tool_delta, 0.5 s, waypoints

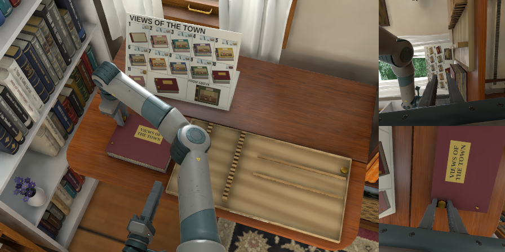R -296 1244 745, 1 100 1, -35 1 -94, 28. L -152 1212 466, 31 -1 95, 6 100 -1, 24. Base. Camera 1305, -4 87 49, 100 4 0

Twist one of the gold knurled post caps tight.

R500500498500500418500 L501500500499500499500 B500501500
